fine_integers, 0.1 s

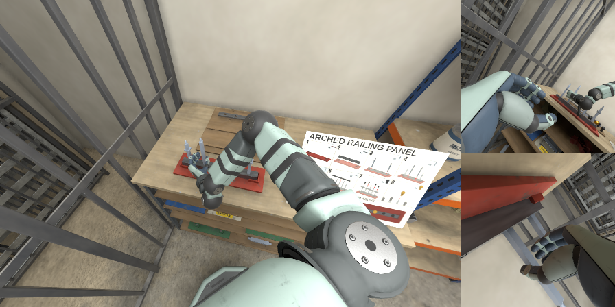R 556 -161 102, 73 -68 0, 67 72 -16, 24, tips 13 22 105, 18 59 105, 3 57 106, -11 55 102. L 51 267 118, 38 -92 2, -91 -38 -15, 29, tips 12 -19 104, 18 -60 106, 3 -60 105, -11 -60 102. Base. Head -30 52. Camera 117 -37 687, 54 -31 -78, -50 -86 0
55647,-16082,10191,4737,15451,-7078,2359,1297,2181,10491,1763,5899,10549,312,5702,10593,-1059,5540,10213,5145,26692,11761,14271,-11210,16077,2889,1245,-1863,10449,1778,-6002,10551,299,-6022,10534,-1068,-6010,10232,0,0,0,-5268,8991

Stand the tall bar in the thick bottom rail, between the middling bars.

54798,-15435,10333,4734,15449,-7082,2962,1300,1856,10495,1762,5999,10549,314,6039,10591,-1058,6070,10210,5124,26706,11757,14265,-11205,16080,2834,1230,-1855,10438,1824,-5933,10524,347,-5996,10530,-1066,-6016,10229,9,1,0,-5272,8991
